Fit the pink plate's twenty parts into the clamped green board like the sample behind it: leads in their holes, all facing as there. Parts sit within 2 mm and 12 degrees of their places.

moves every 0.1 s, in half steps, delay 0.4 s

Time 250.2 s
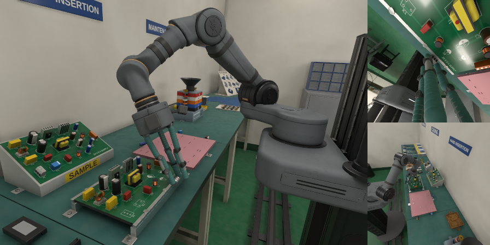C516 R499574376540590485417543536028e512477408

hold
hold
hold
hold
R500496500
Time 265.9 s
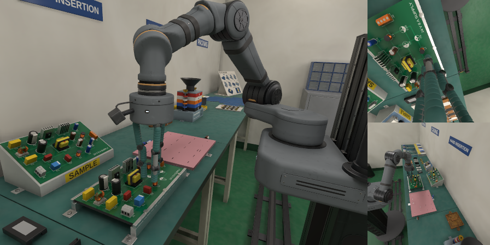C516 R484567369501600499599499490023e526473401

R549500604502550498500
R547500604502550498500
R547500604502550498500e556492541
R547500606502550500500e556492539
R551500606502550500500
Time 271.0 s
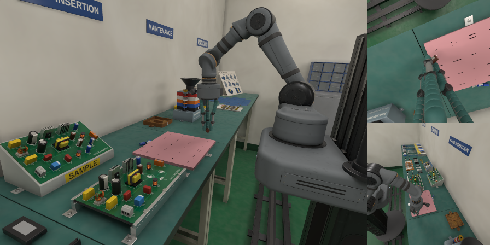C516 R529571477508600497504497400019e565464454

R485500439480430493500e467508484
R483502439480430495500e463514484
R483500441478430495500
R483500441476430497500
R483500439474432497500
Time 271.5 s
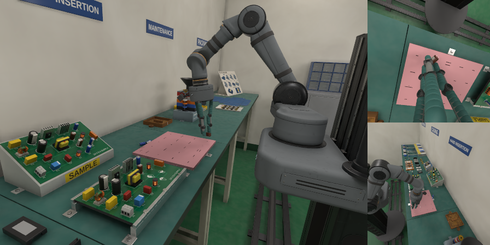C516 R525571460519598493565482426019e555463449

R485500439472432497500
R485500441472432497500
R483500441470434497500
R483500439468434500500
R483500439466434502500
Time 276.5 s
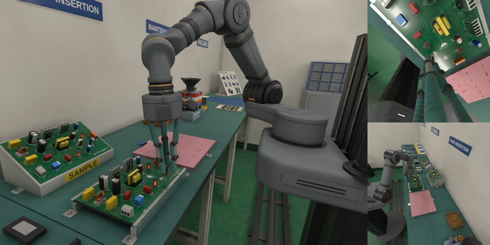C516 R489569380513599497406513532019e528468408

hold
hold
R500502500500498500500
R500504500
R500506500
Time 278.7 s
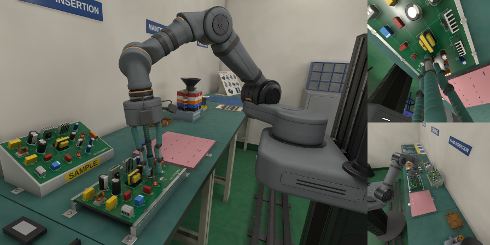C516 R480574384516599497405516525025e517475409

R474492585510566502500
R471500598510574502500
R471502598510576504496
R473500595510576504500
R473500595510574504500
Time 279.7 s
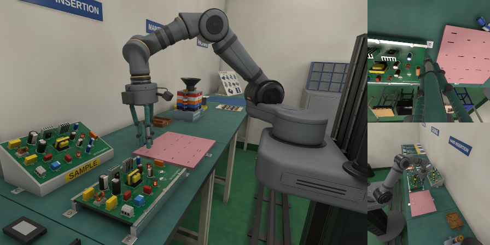C516 R470568416510599498461506592021e518473426

R471502596504574506500e488522547
R472506593504572504500e484528545
R474512587504568504500
R481528557502546504500
R489538527502524504500
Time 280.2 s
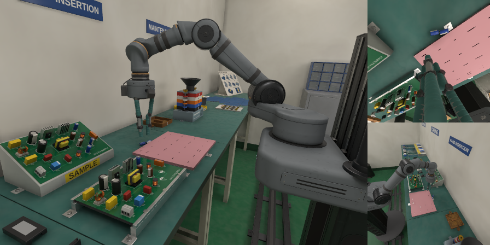C516 R462568442505600498532500595021e515478439

R496526508
R500510502
hold
hold
R499506488
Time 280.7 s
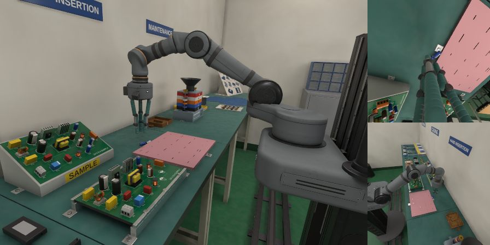C516 R456573461501600499574500568021e511486448

R499516476
R498526468
R499532470500498500500
R499534482
R502530494
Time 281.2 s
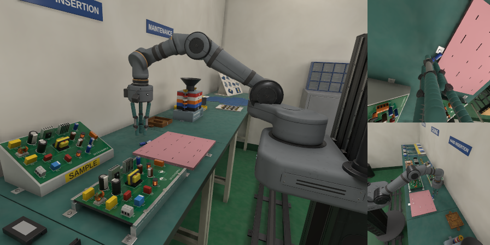C516 R456575460501600499574500567021e511486448

R500520500
R500510500
hold
hold
hold
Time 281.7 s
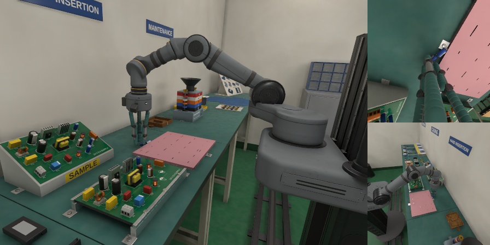C516 R456583454501600500573500568021e510489445

R500500500500500500491
hold
hold
hold
hold
hold
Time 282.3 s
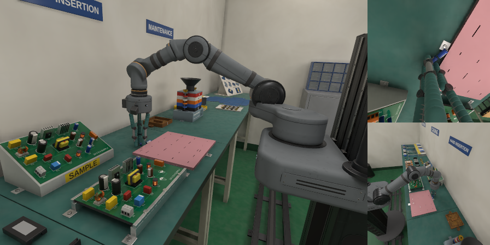C516 R456584454501600499573500568019e510490446

R500500500500500500507
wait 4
R494490498
R488478499
R490464500
R500452496500498498500
R513440479498486494500
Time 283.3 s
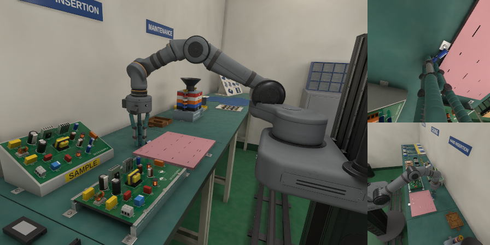C516 R456584454501600499573500568016e510490446

R526440459495472488500
R537464436491456484500
R548488420485444479500
R552500411481440479500
R552502411479440479500
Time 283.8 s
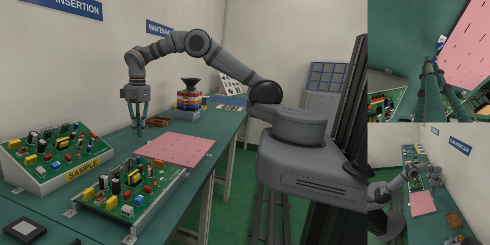C516 R456572451503600498568499573016e510484444

R554502411477440481500
R554500411473440481500
R554500411471442483500e484506467
R552500413469444483500e486510467
R552500413465444486500e484510467
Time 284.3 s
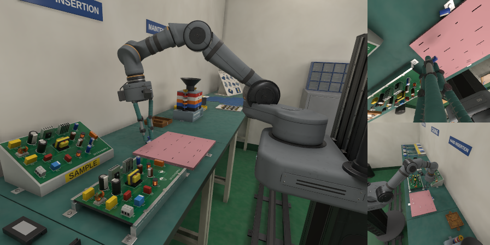C516 R469568430523597490523504597016e509480435

R550498414463446486500e482510465
R552498413461448488500e484512465
R552500413459450490500
R550498414457452490500
R550498414455452490500
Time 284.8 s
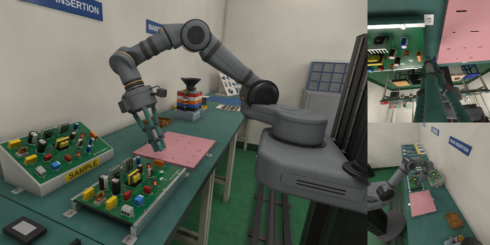C516 R484568407544588482473532591016e506481426

R546504416454454492500
R540512426456460494500
R520528455468474496500
R497538484484488499500
R486526501
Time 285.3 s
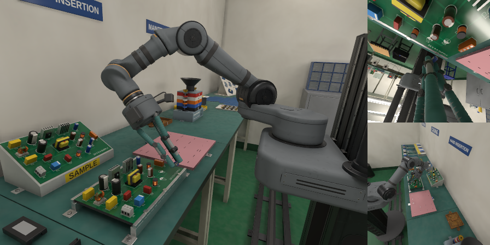C516 R498568383563574475443565550016e502484415

R486508505
R490498504505502512500
R492496504509500522500
R494494504513500529500
R494496504516500531500
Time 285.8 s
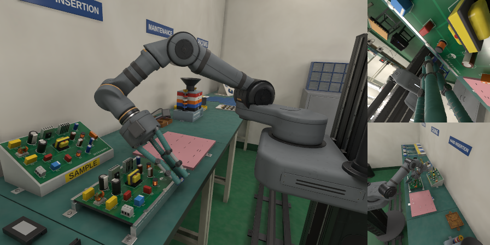C516 R500574375570566472439575526016e496492409

R494498502516500535500
R494498502516500537500
R494500502516500539500e576460498
R496502502518500539500
R500502502520500541500
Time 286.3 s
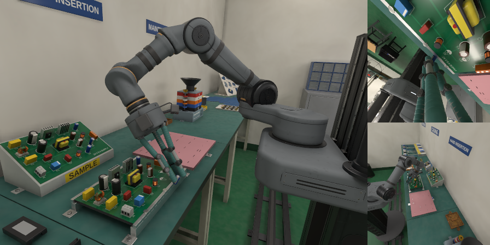C516 R499573376552583480424556533016e505483409

R500502500518500539500
R498502498509500526500
R498500500
hold
hold
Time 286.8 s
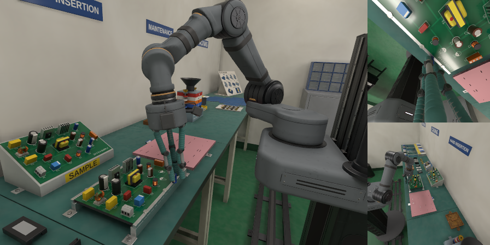C516 R498574376516599495409517539016e526471408

hold
R500498500
R502494498502502500500
R498484500502516500500
R488478505502532502500
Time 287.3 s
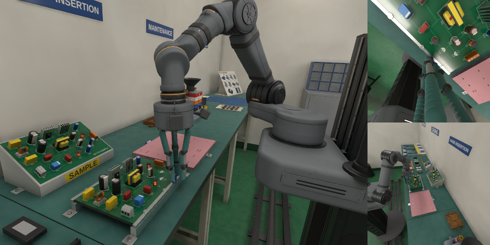C516 R498574376509600497409510539016e533468407

R478482509502550502500
R471490511502564502500
R469496512502568502500
R471502511502566504500e498514506
R475512511502554504500
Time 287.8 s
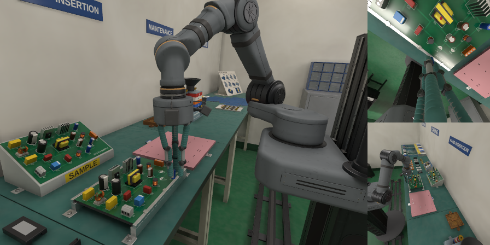C516 R497570377507600497416508554016e533467408

R482522509500538502500
R490516502500520502500
hold
hold
R500500502500500500500
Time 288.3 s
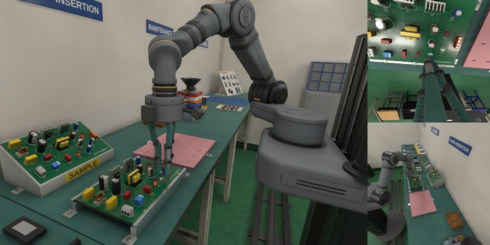C516 R489571380503600496459505591016e532470409

hold
R500496502500490500500
R500488504500468500500
R498484510500448502500
R497488514502434502500
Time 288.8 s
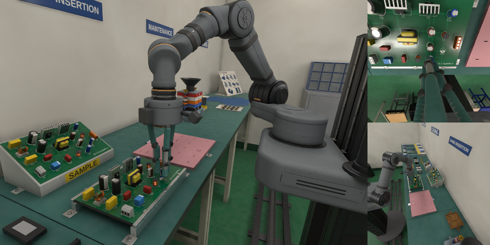C516 R488573380503600496464504593016e531471409

R499494514502428502500
R499496512502426502500
R499498514502426502500
R499498516502426502500
R497498514500424502500
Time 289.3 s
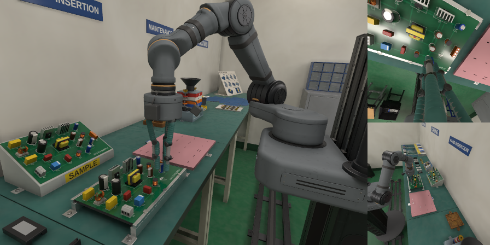C516 R488570382503600498429503570016e531469410

R497498514502426500500
R499500514502426500500
R499500514502424500500
R499500514502424500500e500504502
R497500514502426500500
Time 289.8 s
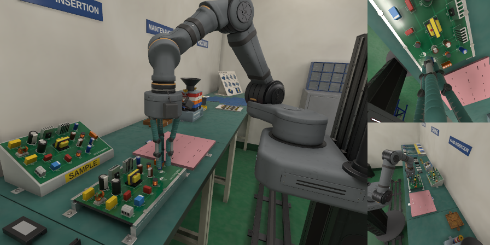C516 R487569386502600500400502507016e531467412

R499502514502426500500
R499506514502426498500
R497510514502430498500
R497516512502440498500
R500518508500458498500
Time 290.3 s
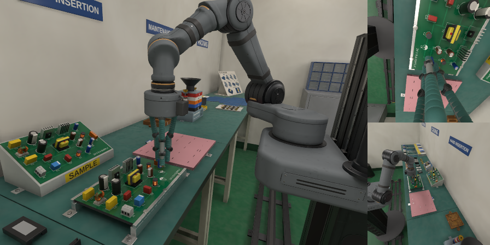C516 R487569390502600502419503441016e531466412

R500510502500480500500
hold
hold
R500500500500500500500
hold
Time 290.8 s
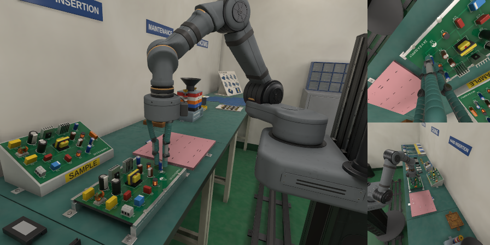C516 R486573393502600504460505408016e529466413

R500502502500504500500
R500502502500508500500
R500504500
R500504500500502500500
R500506500
R500506500
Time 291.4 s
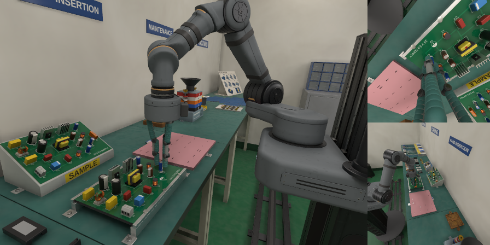C516 R486573393502600504459505409016e529466413

R500508500
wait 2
R500504500
R500500500500502500500
hold
R502502500
R502504500
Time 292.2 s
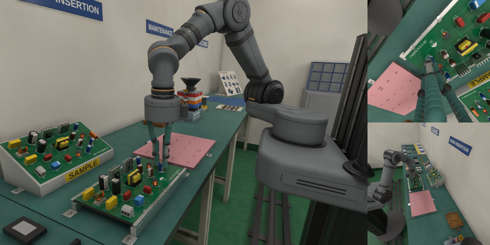C516 R486573393502600504457504410016e529467413

R502506500
R500508500
hold
hold
R502504500
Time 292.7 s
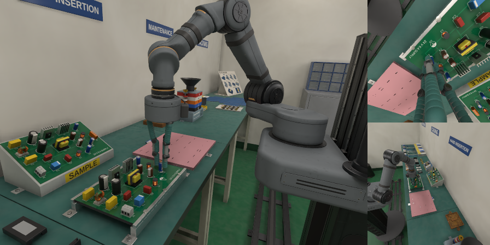C516 R486573393501600504457504410016e529467413

R502500500500498500500
hold
R500502500
R500504500
R500506500
R500508500
hold
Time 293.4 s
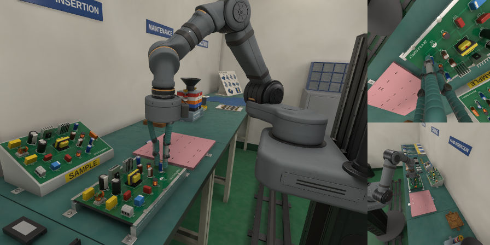C516 R487573393501600504457504410016e530466413

hold
R500504500500502500500
R500500502500506500500
hold
R498502500
R498504500
R500506500
hold
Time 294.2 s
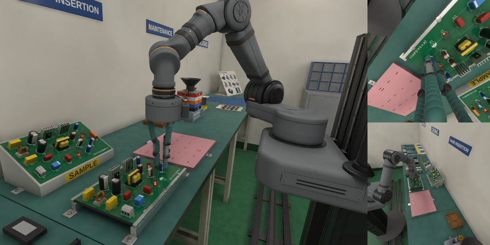C516 R487573393501600503456504410016e530466413

hold
R500500500
hold
hold
R500502500
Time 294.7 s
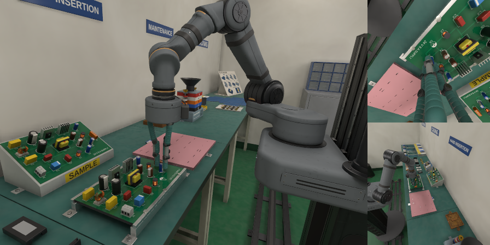C516 R487574393501600504455504411016e529467413

R500504500500500500510
R500504500500500500505
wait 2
R500498500
R500490500
R498478502500500500516
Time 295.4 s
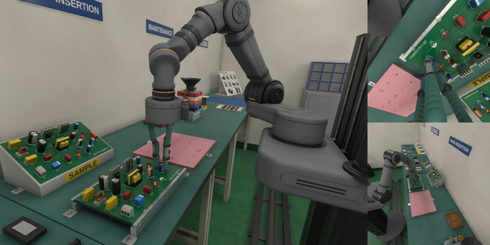C516 R487575393501600504455504411020e529467413

R495470512502504500500
R487470529502508498500
R473482559504516498500
R458492592506526498500
R453498606508530498500
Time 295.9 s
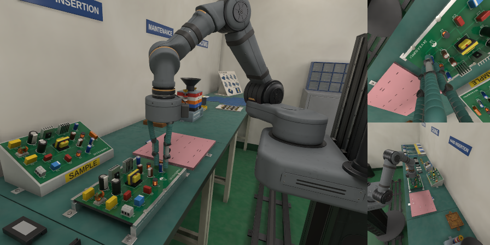C516 R487572393501600503455504411021e530466413

R451500610508530498500e460526540
R451502610510530498500e460530540
R451502612510532498500
R449500611510532500500
R451502608510530502500
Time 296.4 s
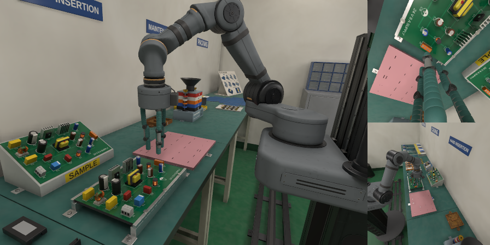C516 R478568412504600507440508421037e526466421

R453506604512528501500
R458512594512526499500
R471526561508516500500
R485538529504506502500
R494526508
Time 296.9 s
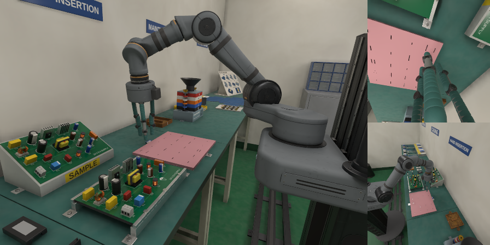C516 R464568441509599513420515443037e513475432

hold
hold
R500500500
R500500502
R503506512500502500500
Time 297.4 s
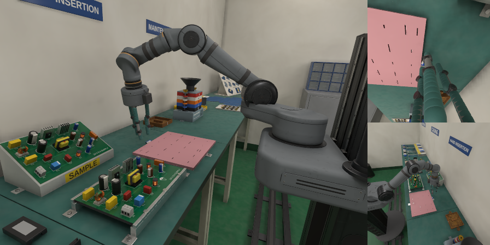C516 R458574456511598517413518455037e505483437

R507512524
R510520534
R512526531
R509530522
R504528510
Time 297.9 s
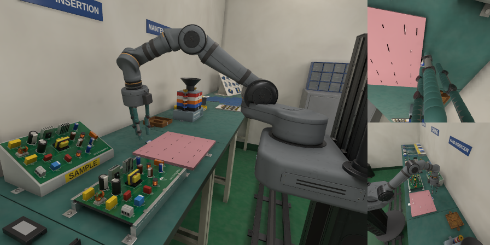C516 R458575456511598517413518455037e505483438

R502520504
R500510502
R500502500
hold
R500500500500500500490
